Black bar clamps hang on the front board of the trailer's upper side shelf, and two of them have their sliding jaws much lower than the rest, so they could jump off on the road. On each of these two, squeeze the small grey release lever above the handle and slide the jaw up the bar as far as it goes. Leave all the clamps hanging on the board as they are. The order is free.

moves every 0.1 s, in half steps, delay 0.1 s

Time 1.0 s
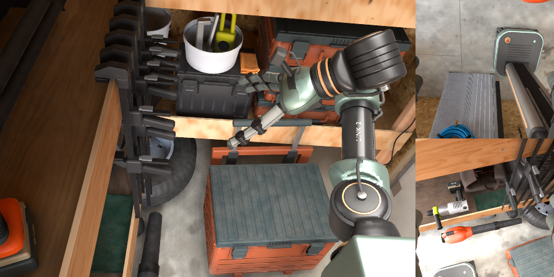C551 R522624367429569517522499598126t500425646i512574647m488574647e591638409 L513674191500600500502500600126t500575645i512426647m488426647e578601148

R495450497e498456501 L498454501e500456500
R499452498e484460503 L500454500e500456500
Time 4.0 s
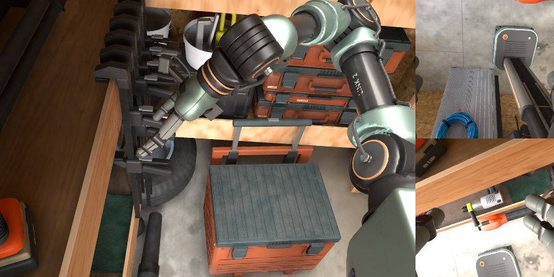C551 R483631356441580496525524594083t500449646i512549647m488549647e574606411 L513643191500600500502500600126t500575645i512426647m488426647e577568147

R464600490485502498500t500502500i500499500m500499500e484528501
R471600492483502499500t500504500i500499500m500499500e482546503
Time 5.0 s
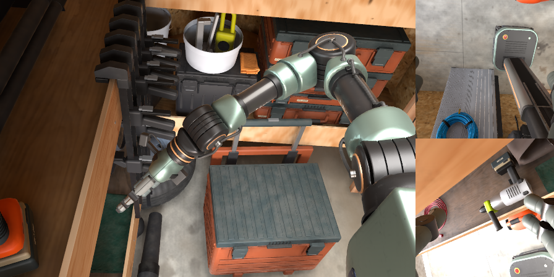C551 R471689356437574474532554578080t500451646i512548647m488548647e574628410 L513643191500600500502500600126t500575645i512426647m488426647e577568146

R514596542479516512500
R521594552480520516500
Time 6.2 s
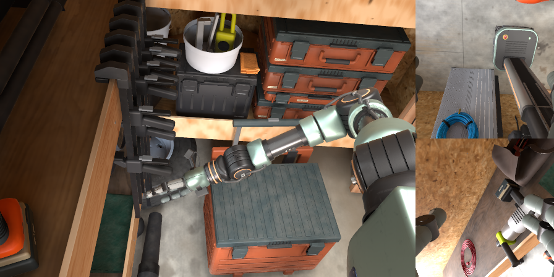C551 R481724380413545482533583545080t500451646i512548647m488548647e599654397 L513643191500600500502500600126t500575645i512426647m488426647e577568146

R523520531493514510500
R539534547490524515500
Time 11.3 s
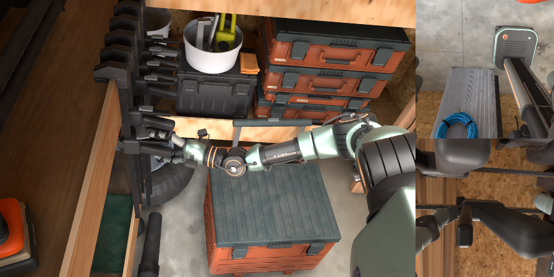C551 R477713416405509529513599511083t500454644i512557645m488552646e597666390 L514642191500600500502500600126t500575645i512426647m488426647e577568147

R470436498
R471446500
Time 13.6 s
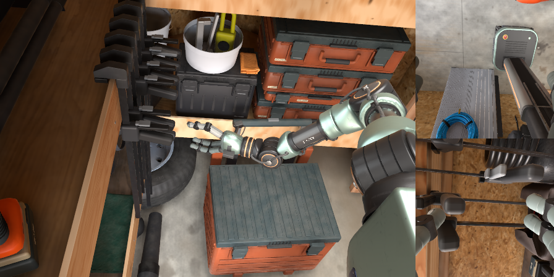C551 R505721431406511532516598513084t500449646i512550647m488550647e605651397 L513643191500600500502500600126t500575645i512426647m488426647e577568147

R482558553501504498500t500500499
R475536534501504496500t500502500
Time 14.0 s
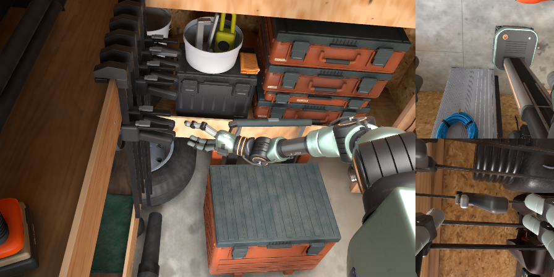C551 R502734443407512535517598513082t500449645i512548647m488548647e597668388 L513643191500600500502500600126t500575645i512426647m488426647e577568147

hold
Rm500499500
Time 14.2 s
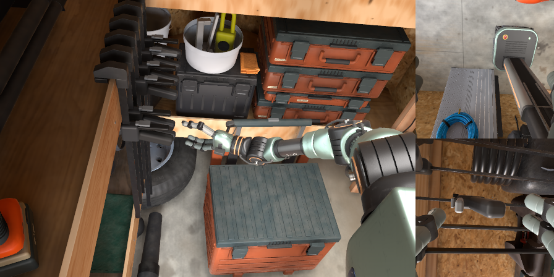C551 R501734443407512535518597513081t500450646i512548647m488548647e596669388 L513643191500600500502500600126t500575645i512426647m488426647e577568147

hold
Rt500501500
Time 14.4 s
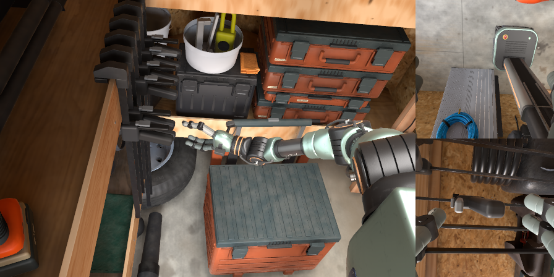C551 R501735443407512535518597513080t500450646i512548647m488548647e596669388 L513643191500600500502500600126t500575645i512426647m488426647e577568147

R502496499
R502494499
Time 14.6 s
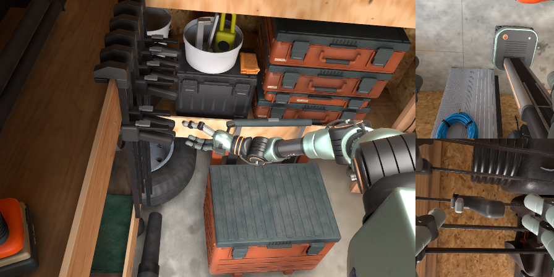C551 R501734443407512535518597513080t500451646i512548647m488547647e596669388 L513643191500600500502500600126t500575645i512426647m488426647e577568147

hold
hold
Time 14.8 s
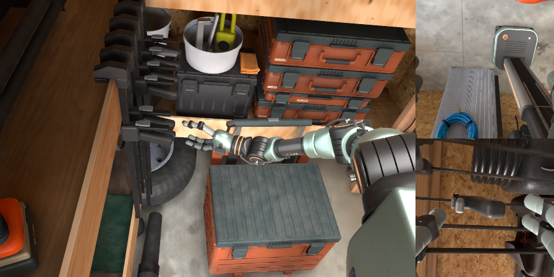C551 R501734443407512535518597513079t500451646i512548647m488547647e596668388 L513643191500600500502500600126t500575645i512426647m488426647e577568147

hold
R483498505
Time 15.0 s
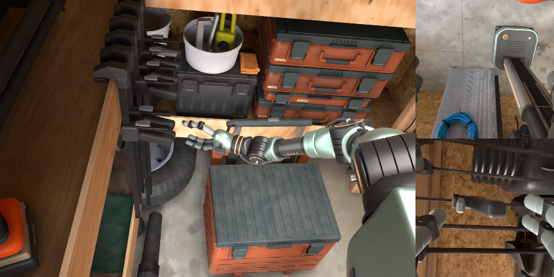C551 R501734443407512535518597513079t500451646i512548647m488547647e596668388 L513643191500600500502500600126t500575645i512426647m488426647e577568147

R461500509
R442498508
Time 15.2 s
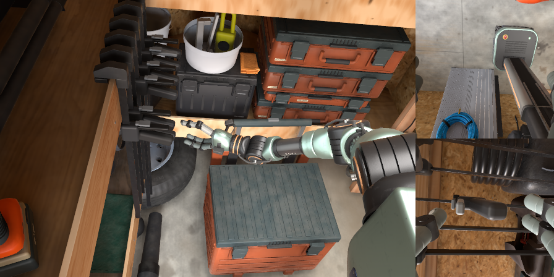C551 R500734444407512535518597513079t500451646i512548647m488547647e595669388 L513643191500600500502500600126t500575645i512426647m488426647e577568147

R433500507
R437504504
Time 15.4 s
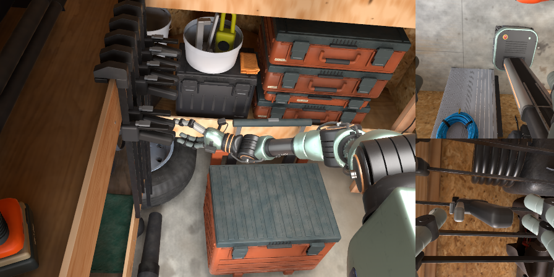C551 R492734445407512535518597513079t500451646i512548647m488547647e590671387 L513643191500600500502500600126t500575645i512426647m488426647e577568147

R448506501
R462504499
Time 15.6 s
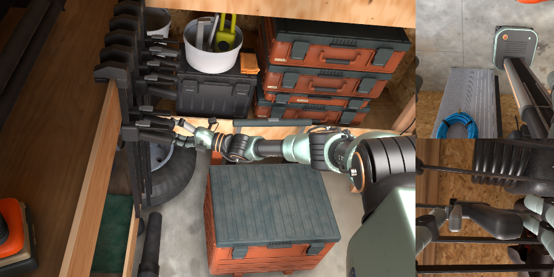C551 R486735446407512535518597513079t500451646i512548647m488547647e584674385 L513643191500600500502500600126t500575645i512426647m488426647e577568147

R468500499
R473500500
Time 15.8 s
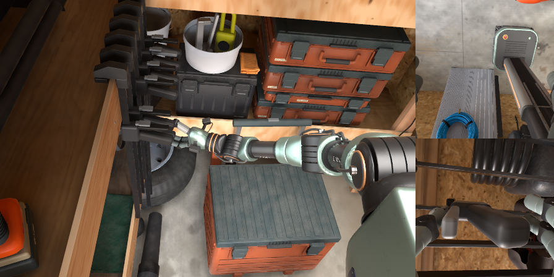C551 R481735446407512535518597513079t500451646i512548647m488547647e579675384 L513643191500600500502500600126t500575645i512426647m488426647e577568147

R471498500
R466494499
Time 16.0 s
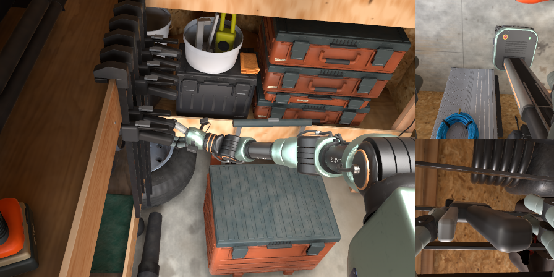C551 R480736446407512536518598513080t500451645i512548647m488547647e576676383 L513643191500600500502500600126t500575645i512426647m488426647e577568146

R462492499501500498500
R460488499
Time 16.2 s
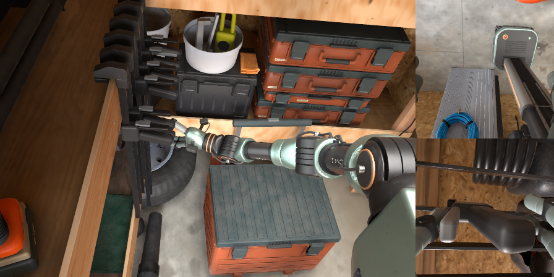C551 R480735446407511536516598513078t500452645i512548647m488547647e574677382 L515642191499600500502500600126t500575645i512426647m488426647e577569146

R460484499
R463480500t500498502
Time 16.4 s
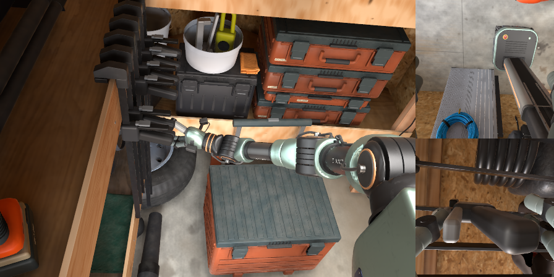C551 R479735446407510536516598514076t500455644i512548647m488547647e574677382 L515642191499600500502500600126t500575645i512426647m488426647e577569146

R463480500t500497502
R463478500
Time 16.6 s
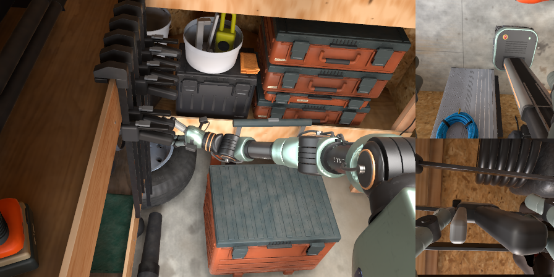C551 R479733446407510536515598513075t500457644i512550646m488547647e575676383 L515642191499600500502500600126t500575645i512426647m488426647e577569146

R465476500t500495502i500496501
R465476500t500494502
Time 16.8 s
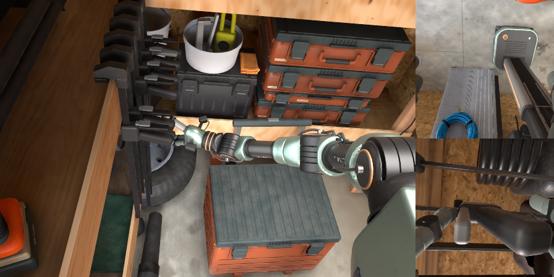C551 R479732446407510536515598513077t500457644i512553646m488549646e576676384 L514642191500600500502500600126t500575645i512426647m488426647e577568146

R466478499t500493502i500492501
R466482499t500493502i500491501
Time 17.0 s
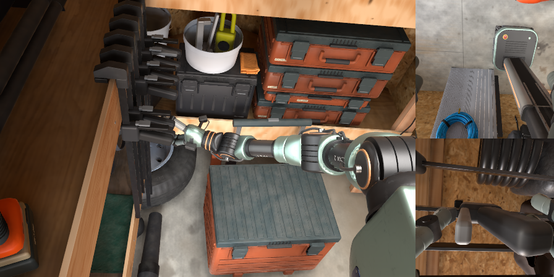C551 R479732446407510536515598513078t500456644i512554646m488549646e578675384 L514642191500600500502500600126t500575645i512426647m488426647e577568147

Rt500492502i500489501m500497501
Rt500496501i500496501m500498500
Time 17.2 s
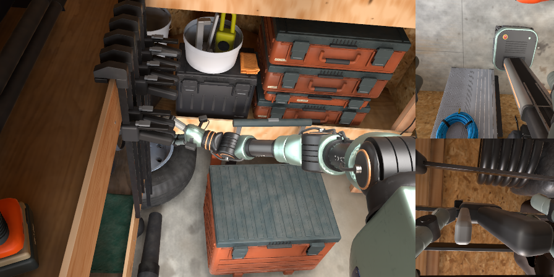C551 R479732446407510536515598513080t500454645i512554646m488549646e578675384 L514642191500600500502500600126t500575645i512426647m488426647e577568147

R466476499t500498500i500497501
R466466499
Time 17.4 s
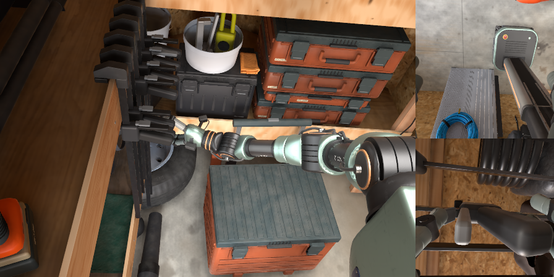C551 R479732446407510536515598513082t500452645i512554646m488550646e578675384 L514642191500600500502500600126t500575645i512426647m488426647e577568147

R467450501i500496501
R469436501
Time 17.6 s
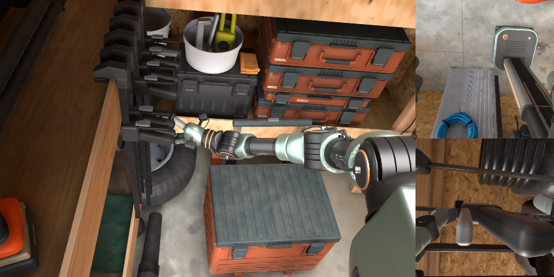C551 R478729446407510536516598513083t500453644i512557645m488551646e579674385 L514642191500600500502500600126t500575645i512426647m488426647e577568147

R470426498
R470422496
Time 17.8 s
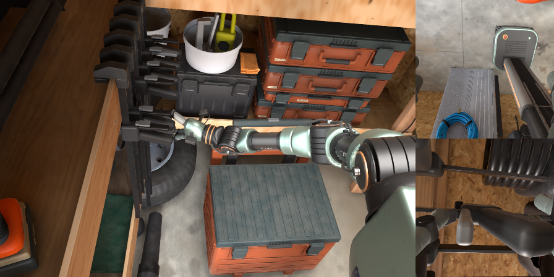C551 R478725446407510536516598513083t500454644i512557645m488551646e583671388 L514642191500600500502500600126t500575645i512426647m488426647e577568147

R470422496
R470422498
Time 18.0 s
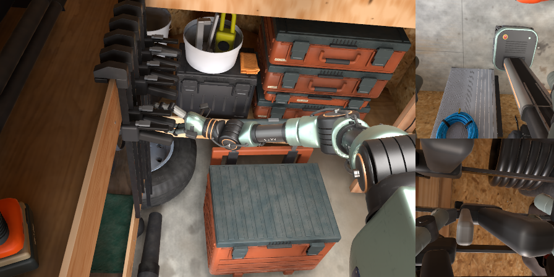C551 R478718446407510536516598513083t500454644i512557645m488551646e587666392 L514642191500600500502500600126t500575645i512426647m488426647e577568147

R470424498
R470434496
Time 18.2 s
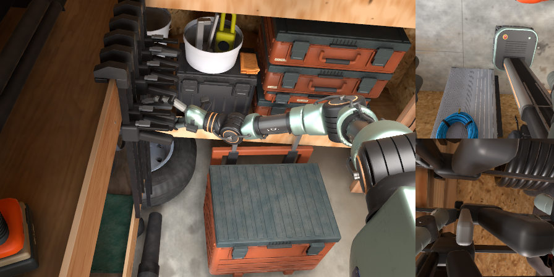C551 R478711446407510536516598513083t500454644i512557645m488551646e589659397 L514642191500600500502500600126t500575645i512426647m488426647e577568147

R470444496
R470454498
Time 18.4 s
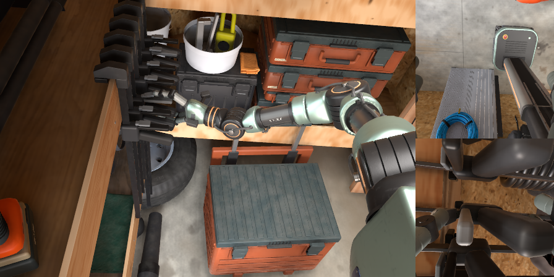C551 R478705446407510536516598513083t500454644i512557645m488551646e590652401 L514642191500600500502500600126t500575645i512426647m488426647e577568147

R470464498
R470474496
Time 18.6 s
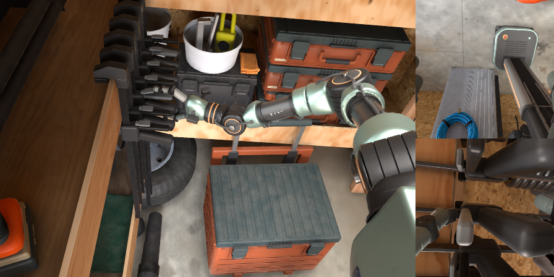C551 R478701446407510536515598513083t500454644i512558645m488551646e590646404 L514642191500600500502500600126t500575645i512426647m488426647e577568147

R470478498
hold
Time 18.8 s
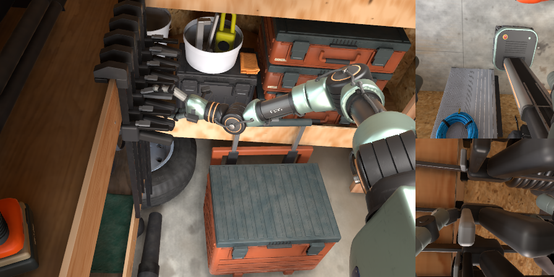C551 R478700446407510536515598513085t500455644i512560645m488553645e589644405 L514642192500600500502500600126t500575645i512426647m488426647e577568147

hold
R472480496
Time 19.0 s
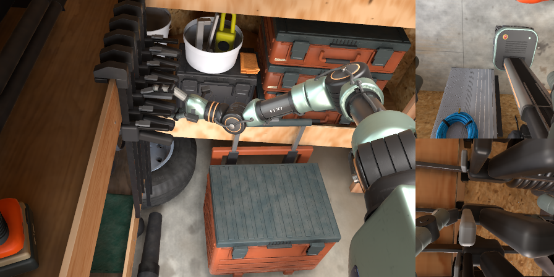C551 R478700446407510536515598513085t500455644i512560645m488554645e589643405 L514642192500600500502500600126t500575645i512426647m488426647e577568147

hold
hold
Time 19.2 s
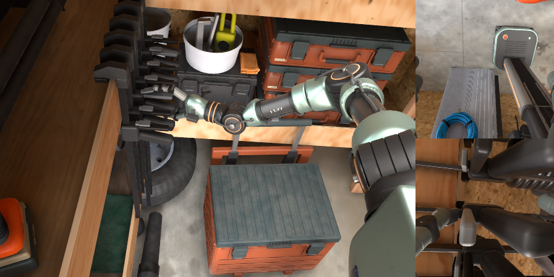C551 R478700446407510536515598513085t500455644i512561644m488554645e589643405 L514642192500600500502500600126t500575645i512426647m488426647e577569146

R487488498m500494502
R503496497t500493501i500492502m500496502
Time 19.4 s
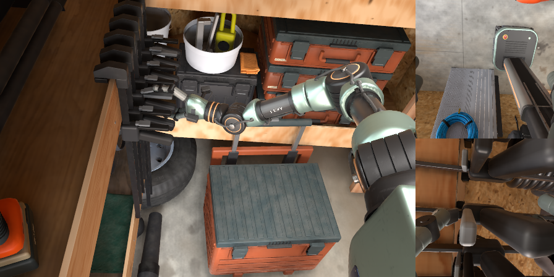C551 R478700446407509536515598513085t500455644i512561645m488554645e589643405 L514642192500600500502500600126t500575645i512426647m488426647e577569146

R520504496t500490501i500494502m500499501
R541510497t500490501m500501501
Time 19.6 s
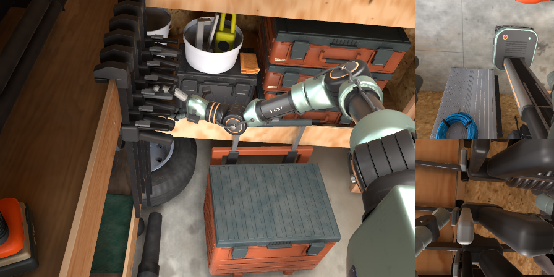C551 R479701446407509535515598514086t500452645i512558645m488552646e589642406 L513642191500600500501500600126t500575645i512426647m488426647e577569146

R566510499i500497501m500502500
R580508502
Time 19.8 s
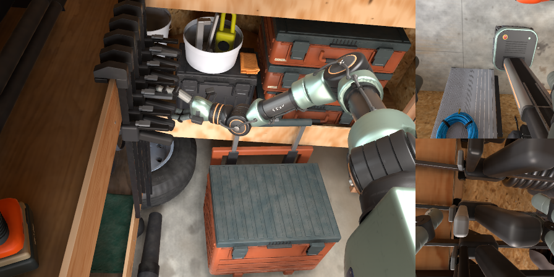C551 R483702445407511536517598514090t500446645i512555646m488553646e589638407 L512643191500600500502500600126t500575645i512426647m488426647e577568147

R581510499501500504500t500492500i500506500m500507500
R580514497505500511500t500496500i500501500m500501500
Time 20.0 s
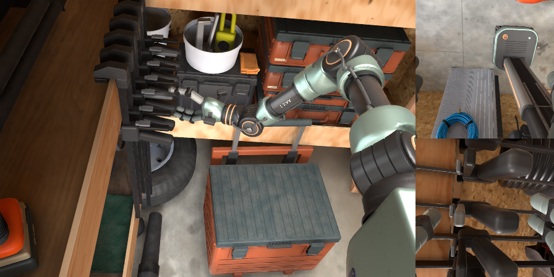C551 R492703446407512535517597514092t500445646i512554647m488554646e585629409 L513643191500600500502500600126t500575645i512426647m488426647e577568147

R575516493505500511500t500492500i500508500m500508500
R563518486t500486500i500514500m500513500
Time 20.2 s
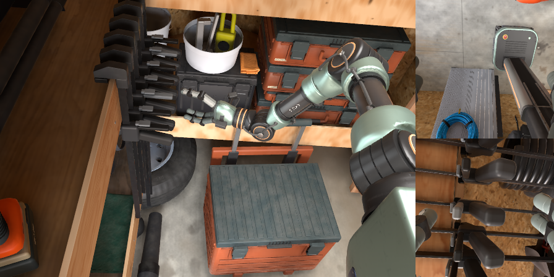C551 R501705446407507536513598516099t500441646i512557647m488557647e589630409 L513643191500600500502500600126t500575645i512426647m488426647e577568147

R546516487t500486500i500515500m500515500
R532512489i500511500m500512500
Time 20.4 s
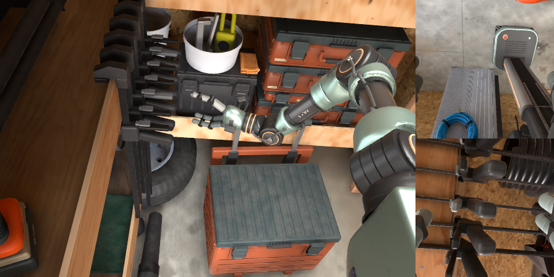C551 R505706444407505536512598517109t500436646i512562647m488562647e594633407 L513643191500600500502500600126t500575645i512426647m488426647e577568147

R517506493t500496500i500505500
R508502498t500498500i500502500
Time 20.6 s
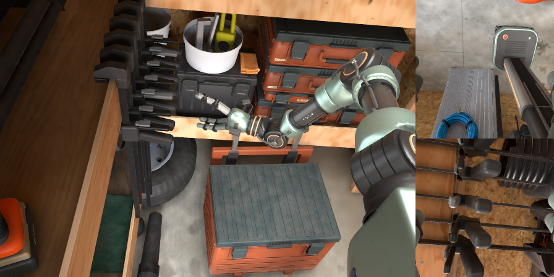C551 R509707443407505536512598517126t500427646i512572647m488572647e596634406 L513643191500600500502500600126t500575645i512426647m488426647e577568147

hold
R502498499
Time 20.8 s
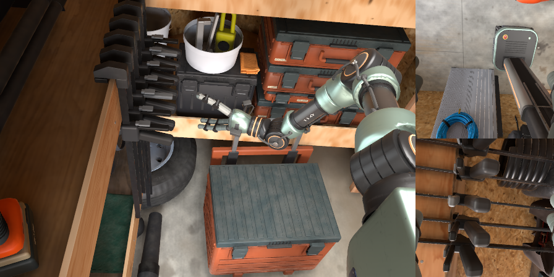C551 R510708443407505536512598517126t500425646i512574647m488574647e597634406 L513643191500600500502500600126t500575645i512426647m488426647e577568147

hold
hold
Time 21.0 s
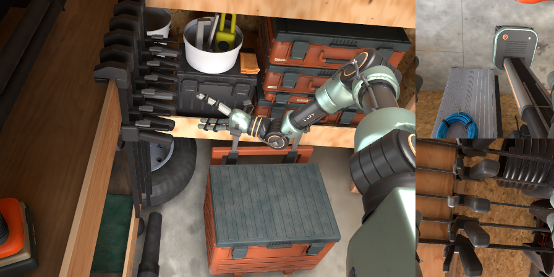C551 R510708443407505536512598517126t500425646i512574647m488574647e597634406 L513643191500600500502500600126t500575645i512426647m488426647e577568147

hold
hold
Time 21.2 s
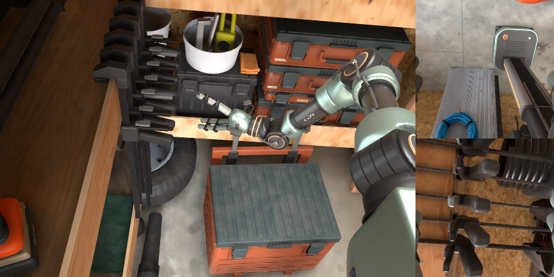C551 R510708443407505536512598517126t500425646i512574647m488574647e597634406 L513643191500600500502500600126t500575645i512426647m488426647e577568147

hold
hold
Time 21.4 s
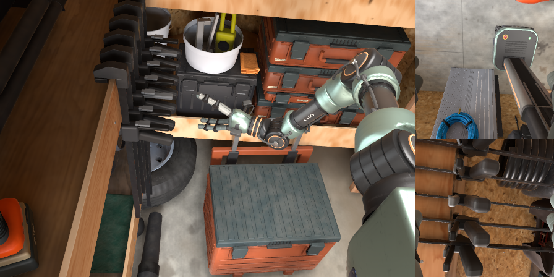C551 R510708443407505536512598517126t500425646i512574647m488574647e597634406 L513643191500600500502500600126t500575645i512426647m488426647e577568147

hold
hold
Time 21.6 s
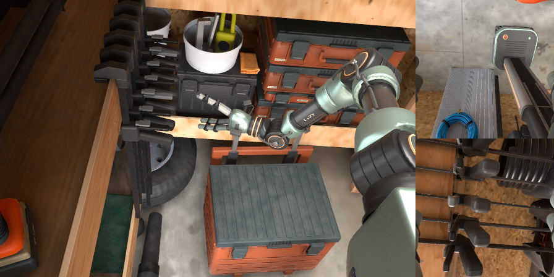C551 R510708443407505536512598517126t500425646i512574647m488574647e597634406 L513643191500600500502500600126t500575645i512426647m488426647e577568147

done
